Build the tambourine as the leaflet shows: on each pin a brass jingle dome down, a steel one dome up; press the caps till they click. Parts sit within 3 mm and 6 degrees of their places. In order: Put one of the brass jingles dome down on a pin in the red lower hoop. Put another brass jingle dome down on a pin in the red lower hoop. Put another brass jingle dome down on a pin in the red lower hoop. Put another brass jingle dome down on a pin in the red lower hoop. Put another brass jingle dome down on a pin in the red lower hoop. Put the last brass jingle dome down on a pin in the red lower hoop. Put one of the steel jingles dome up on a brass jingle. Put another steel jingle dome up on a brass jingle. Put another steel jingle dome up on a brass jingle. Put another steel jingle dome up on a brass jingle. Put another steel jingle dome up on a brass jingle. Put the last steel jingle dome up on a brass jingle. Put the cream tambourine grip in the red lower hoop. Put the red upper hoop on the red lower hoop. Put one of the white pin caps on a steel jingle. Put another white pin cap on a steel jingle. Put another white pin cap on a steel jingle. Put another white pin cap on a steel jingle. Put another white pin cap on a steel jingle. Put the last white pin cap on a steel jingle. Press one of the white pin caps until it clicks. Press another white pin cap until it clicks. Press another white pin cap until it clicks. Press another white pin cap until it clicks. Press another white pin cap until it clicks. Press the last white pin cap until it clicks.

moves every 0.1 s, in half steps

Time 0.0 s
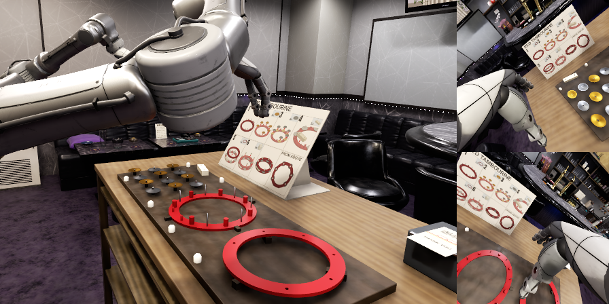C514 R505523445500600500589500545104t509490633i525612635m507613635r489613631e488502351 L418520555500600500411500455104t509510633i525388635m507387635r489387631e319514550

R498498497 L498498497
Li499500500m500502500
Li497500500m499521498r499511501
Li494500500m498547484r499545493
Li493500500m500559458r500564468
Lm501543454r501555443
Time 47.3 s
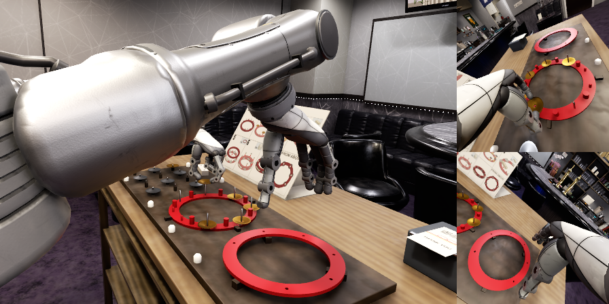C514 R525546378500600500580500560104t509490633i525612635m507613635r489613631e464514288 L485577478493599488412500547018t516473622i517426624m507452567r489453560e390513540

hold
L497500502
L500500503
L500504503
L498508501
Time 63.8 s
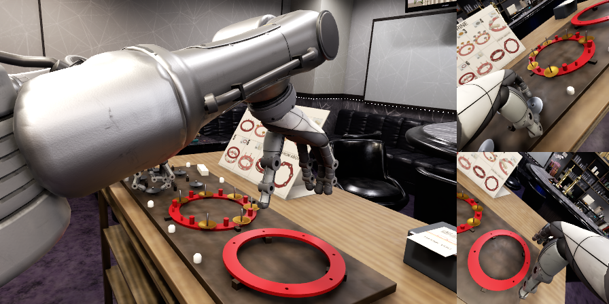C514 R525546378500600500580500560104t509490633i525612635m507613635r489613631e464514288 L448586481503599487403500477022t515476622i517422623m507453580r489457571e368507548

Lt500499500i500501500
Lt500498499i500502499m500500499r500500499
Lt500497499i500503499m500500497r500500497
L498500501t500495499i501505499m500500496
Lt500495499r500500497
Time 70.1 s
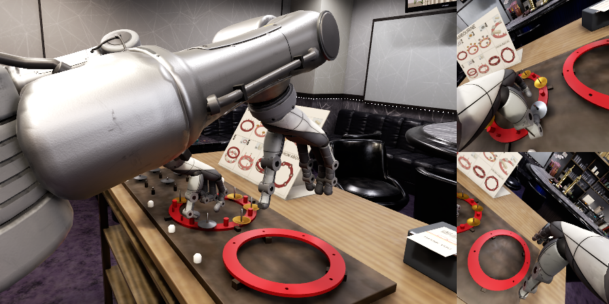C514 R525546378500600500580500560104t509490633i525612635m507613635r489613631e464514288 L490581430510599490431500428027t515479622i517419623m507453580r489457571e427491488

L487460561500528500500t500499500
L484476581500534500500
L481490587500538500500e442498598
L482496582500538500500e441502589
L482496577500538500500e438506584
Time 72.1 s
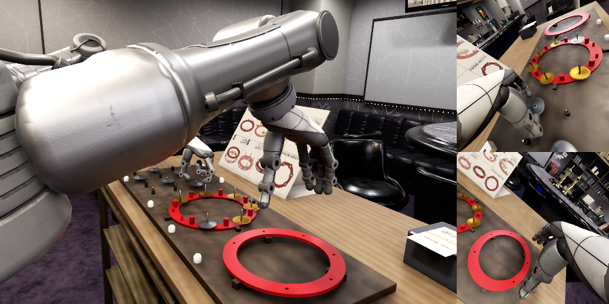C514 R525546378500600500580500560104t509490633i525612635m507613635r489613631e464513288 L477585498495599487407500538026t515479622i517420623m507453580r489457571e383490537

L498506497
L497502500
hold
hold
L497500500500502500500
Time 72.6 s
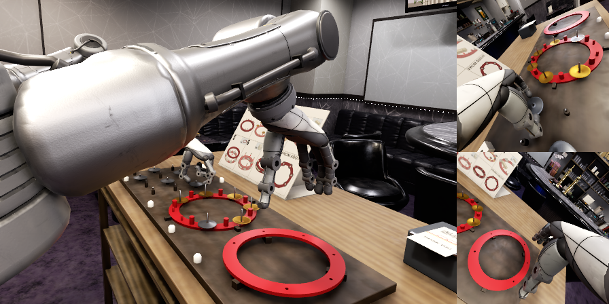C514 R525546378500600500580500560104t509490633i525612635m507613635r489613631e464513288 L477586498495599487407500538026t515479622i517420623m507453580r489457571e384491537

hold
Lt500497500i500503500
Lt501494500i501507500
L498498497t501491500i501510500
Lt500499500i500501500
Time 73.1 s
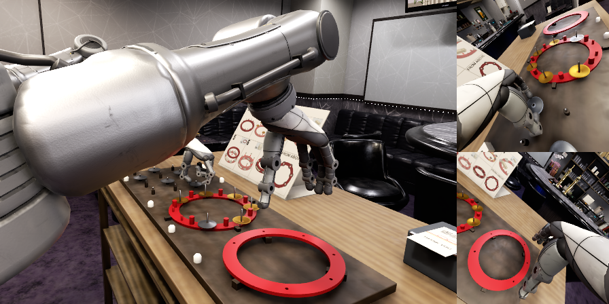C514 R525546378500600500580500560104t509490633i525612635m507613635r489613631e464513288 L477586498495599487408500539021t515475622i517424624m507453580r489457571e384491537

L496500498t500497499i501503498m500500498r500500498
Lt500497499m500500496r500500497
Lt501494499i501506498r500500497
Lt500494499m500500497r500500497
Lt500494499m500500497r500500497
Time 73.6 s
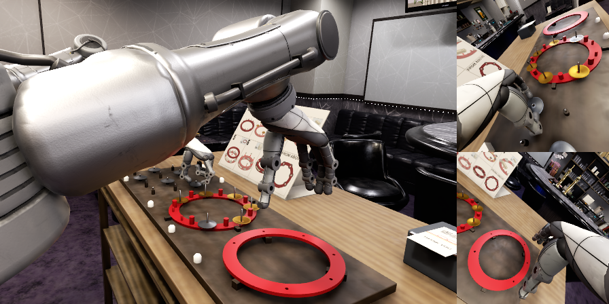C514 R525546378500600500580500560104t509490633i525612635m507613635r489613631e464513288 L477586498495599487408500539020t516475622i518425623m507453576r489456568e384491537

Lt501493499i501506499m500500497r500500497
Lt501492499m500500497r500499497
L497500500t501493499i501505499m500500497r500499497
L497498500t500494499m500500497r500499497
L497492500t500494499m500500497
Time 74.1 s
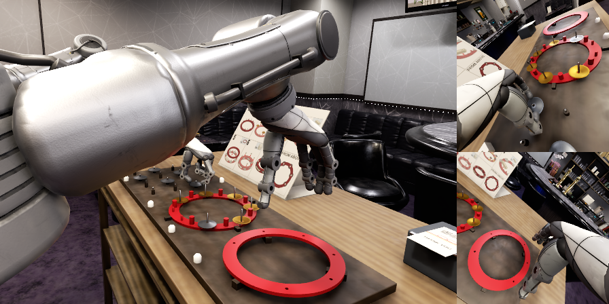C514 R525546378500600500580500560104t509490633i525612635m507613635r489613631e464513288 L477586498495599487408500539019t516475622i518425623m507453571r489455563e384491537

L497486500t500495499i500504499m500499498r500499498
L498478497
L498468497500502500500t500495499r500499500
L503460488500506500500t500495499m500500501
L511456475500508500500r500500501
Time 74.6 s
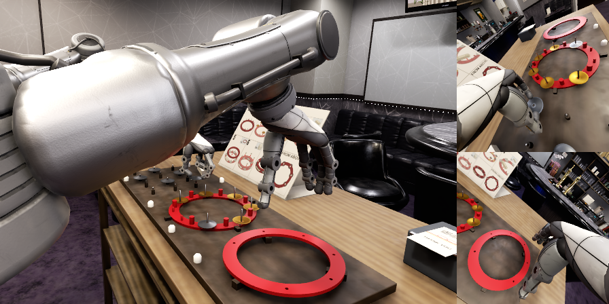C514 R525546378500600500580500560104t509490633i525612635m507613635r489613631e464513288 L477581497495599487408500539020t516474622i517425623m507452569r489454562e382490538

L523462454500512500500e530494481
L535470433500516500500
L544482417500520500500m500500501r500500501
L548492409500522500500t500496499
L548498406500524500500e579532456
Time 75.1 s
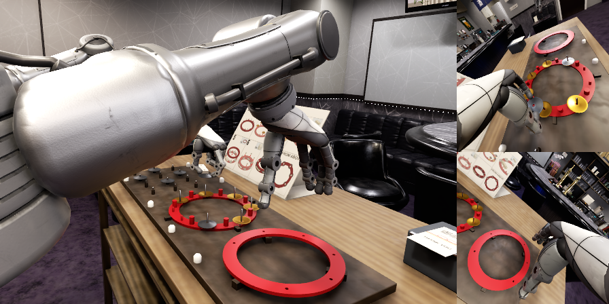C514 R525546377500600500580500560104t509490633i525612635m507613635r489613631e464514288 L486574482493599488415500552019t516474622i517425623m507452571r489454563e394491531

L549500403500526500500e580534450
L550498402499526498500e579540446
L550498405499526498500e576542441
L548500406499524498500e574544435
L547498407499522498500e570542430
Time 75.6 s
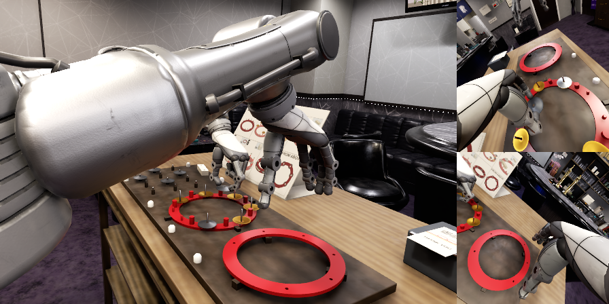C514 R525546378500600500580500560104t509490633i525612635m507613635r489613631e464514288 L501574454489599490430500572019t516474622i517425623m507452571r489454563e414500516

L542502415499518498500e563540430
L536506430500514497500
L524514451500510497500
L513520471500506500500
L505514486
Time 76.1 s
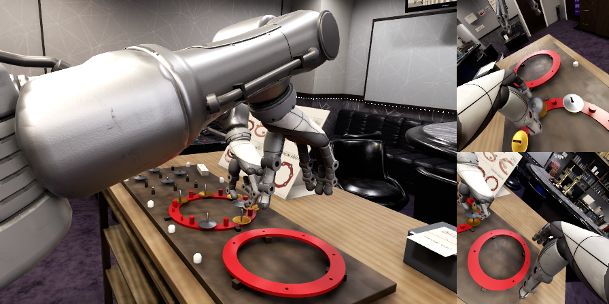C514 R525546377500600500580500560104t509490633i525612635m507613635r489613631e464513288 L509577438488599492440499580019t516474622i517425623m507452571r489454563e425508502

L499506496
L497500500500500497500
hold
hold
L498498501
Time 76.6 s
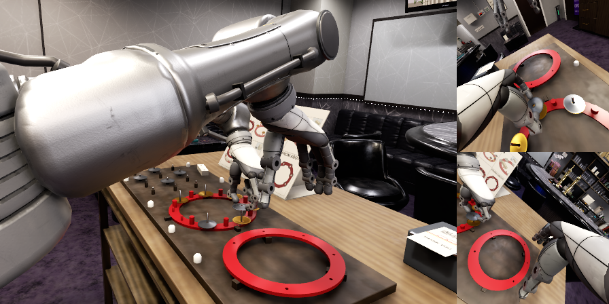C514 R525546378500600500580500560104t509490633i525612635m507613635r489613631e464513288 L510578437489599492440500580019t516474622i517425623m507452571r489454563e426509502

L500498500
L499502498
L497506500
L496508501
L496508501
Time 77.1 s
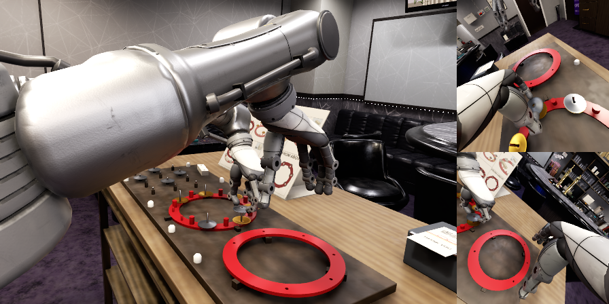C514 R525546378500600500580500560104t509490633i525612635m507613635r489613631e464513288 L510579437489599492440500580019t516474622i517425623m507452571r489454563e426510502

L497510500
L497510500
L498508501
L497508502
L496508501
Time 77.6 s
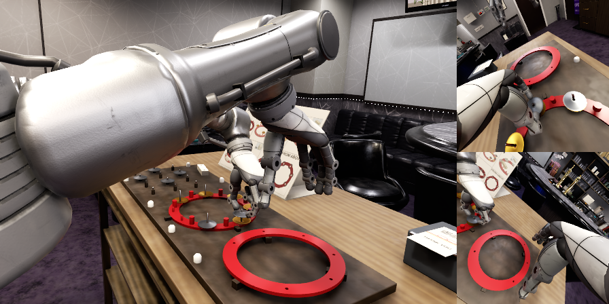C514 R525546378500600500580500560104t509490633i525612635m507613635r489613631e464513288 L510583437489599492440500580019t516474622i517425623m507452571r489454563e426512501

L496508501
L497508500
L498510501
L497508502
Le505506494
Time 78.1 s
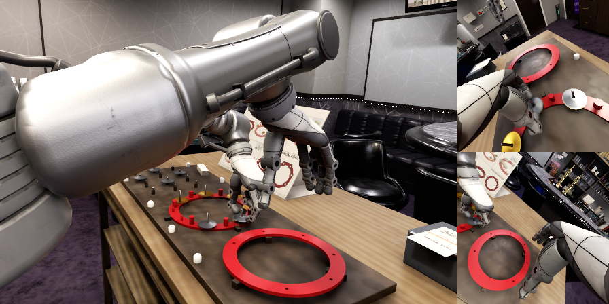C514 R525546378500600500580500560104t509490633i525612635m507613635r489613631e464513288 L510585437489599492440500580019t516474622i517425623m507452571r489454563e427514501

L496498501
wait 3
Lt500496499
Lt500498499i500502499m500501502r500501502
Lt500502500i500498500m500501506r500501505
L497496500t499504500i499495500m500501508r500501506
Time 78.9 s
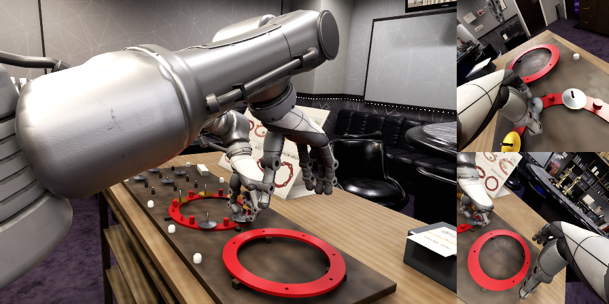C514 R525546378500600500580500560104t509490633i525612635m507613635r489613631e464514288 L510585437489599492440500580020t516475622i517425623m507453575r489455566e427513501

L497482500t499505500i499494500m500500507r500501506
L497466502r500501504
L488454511500498500500i500499500
L476452525500494500500e482464523
L457460546500490500500e464456546
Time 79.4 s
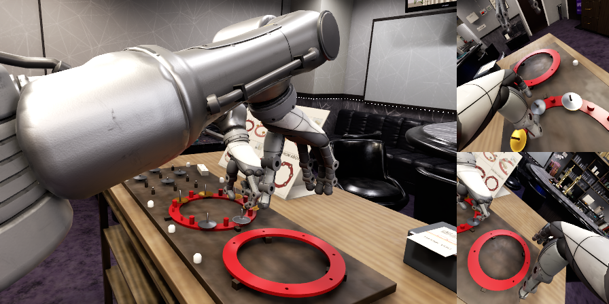C514 R525546378500600500580500560104t509490633i525612635m507613635r489613631e464513288 L507576440489599492438500578027t515479622i517420623m507453580r489457571e424507504

L442472566500488500500e448454562
L431486579498486501500e438464572
L429494583498484501500e433468571
L426500583500482500500e430466563
L428498581501480502500e426462555
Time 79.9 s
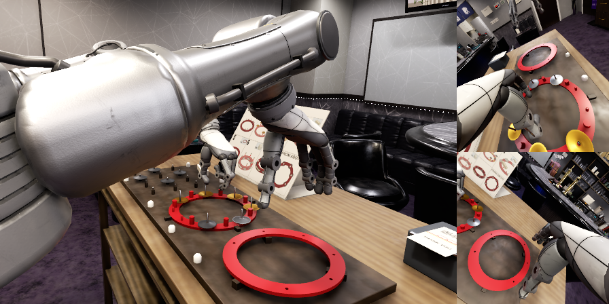C514 R525546378500600500580500560104t509490633i525612635m507613635r489613631e464514288 L490574460491599490427501568027t515479622i517420623m507453580r489457571e407495522

L428498581501480502500e426468551
L428498581500480503500e423472548
L426500583498480501500e423476543
L429498583500480500500e420478540
L429500583501482502500e418484537
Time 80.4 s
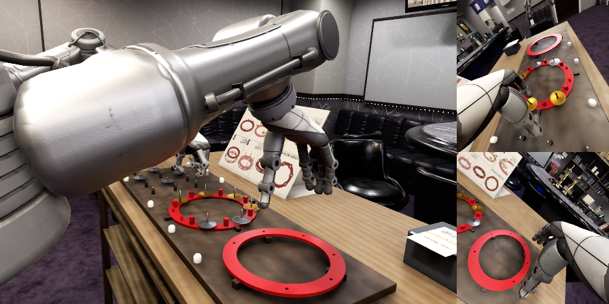C514 R525546378500600500580500560104t509490633i525612635m507613635r489613631e464513288 L472574482493599488415501553027t515479622i517420623m507453580r489457571e385486534

L428500581501482502500e419490534
L430504580501482502500e417496532
L430508577501484502500e422504529
L439526566500488500500e440512523
L453542551500490500500
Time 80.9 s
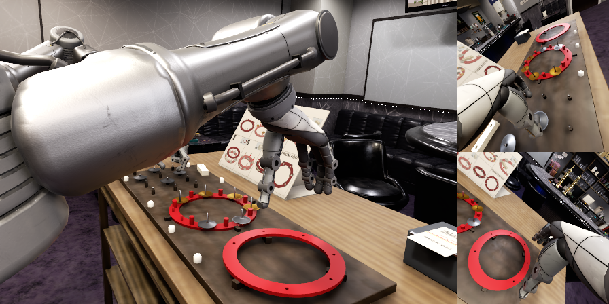C514 R525546378500600500580500560104t509490633i525612635m507613635r489613631e464513288 L456577501495599487409501541027t515479622i517420623m507453580r489457571e363485542

L474548529501492502500
L489546513e507528510
L497534502e510534510
L497520500e504526509
hold
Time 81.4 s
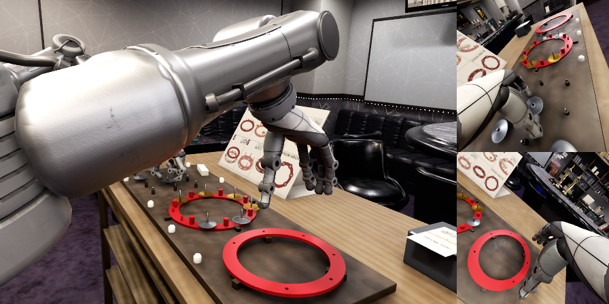C514 R525546378500600500580500560104t509490633i525612635m507613635r489613631e464514288 L454586504494599488408500539027t515479622i517420623m507453580r489457571e362491545

hold
hold
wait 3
L499498498
hold
L498500497
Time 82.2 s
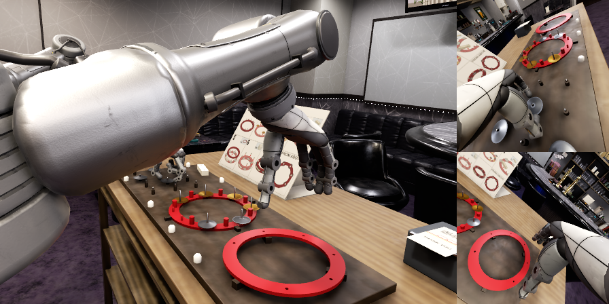C514 R525546378500600500580500560104t509490633i525612635m507613635r489613631e464513288 L454586504495599488408500539027t515479622i517420623m507453580r489457571e362491545

hold
hold
hold
L500498500t500497500i500503500
Lt501493500i501507500
L500498500t502490500i501510500
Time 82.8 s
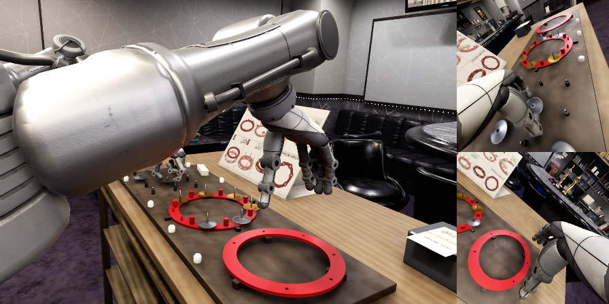C514 R525546378500600500580500560104t509490633i525612635m507613635r489613631e464513288 L454586503495599488408500539022t515476622i517424623m507453580r489457571e362491545

L498498501t500499500i500501500
Lt500497499i500503498m500500498r500500498
Lt500497499m500500496r500500497
Lt501494499i501505499r500500497
Lt501493499i501506499m500500497r500500497
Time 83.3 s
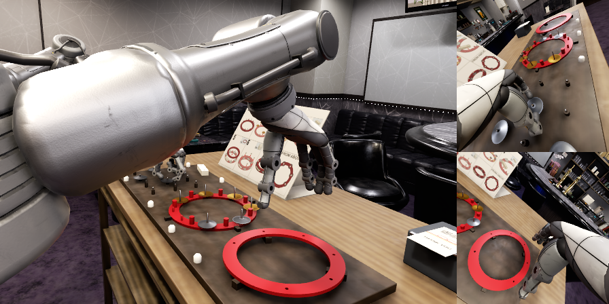C514 R525546378500600500580500560104t509490633i525612635m507613635r489613631e464513288 L454586504495599488408500539020t515475622i517425622m507453577r489456569e362491545

Lt501492499m500500497r500500497
Li501507498m500500497r500500497
Lt501492499i501506499m500500497r500500497
L497498500t501493499m500500497r500499497
L497496500t500494499i500505499m500500497r500499497
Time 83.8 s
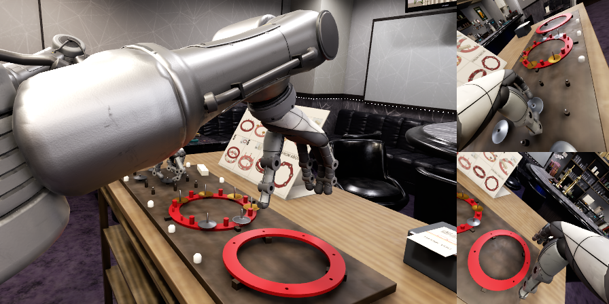C514 R525546378500600500580500560104t509490633i525612635m507613635r489613631e464513288 L454586504495599488408500539019t516475622i518425624m507453572r489456564e362491545

L499490498m500500497
L499484498m500499498r500499498
L499474498
L502464496r500499500
L513458488m500500501
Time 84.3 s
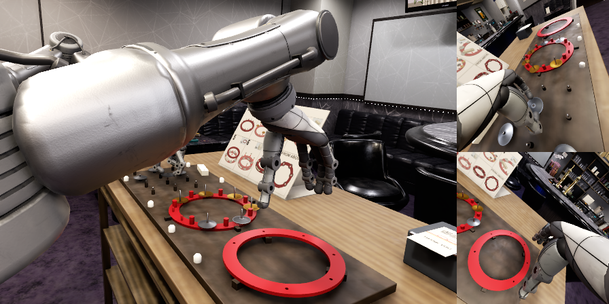C514 R525546378500600500580500560104t509490633i525612635m507613635r489613631e464513288 L455580503495599488408500539020t516474622i517425624m507452569r489455562e361489545

L528458477r500500501
L548466461
L564476449i501505499m500500501r500500501e575484471
L577488440e591488462
L582494436e596496458
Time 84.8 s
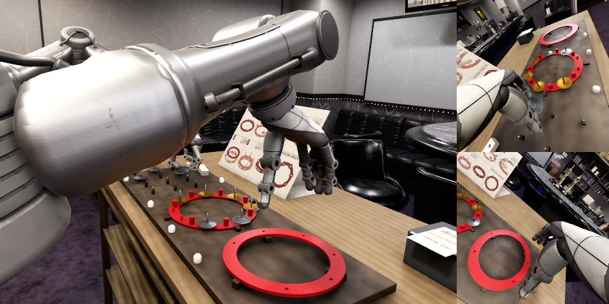C514 R525546378500600500580500560104t509490633i525612635m507613635r489613631e464514288 L471574491494599488408499539019t516474622i517425624m507452571r489454563e374485539

L584498435e594504457
L583498438e592508453
L585500436e590516450
L585498436e586518445
L585498436e582520443
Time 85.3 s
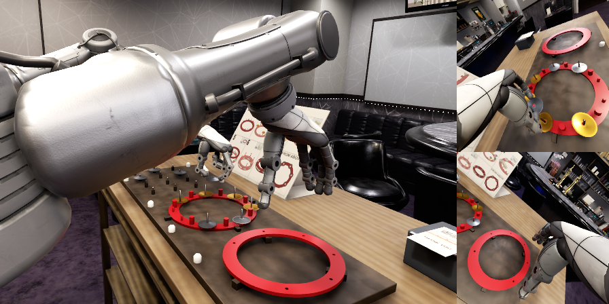C514 R525546378500600500580500560104t509490633i525612635m507613635r489613631e464514288 L493574474494599488408499539019t516474622i518425624m507452571r489454563e397487526

L585498436e580526440
L582500439e576534441
L577502442e568536441
L568504451e559536445
L554512461e549536452
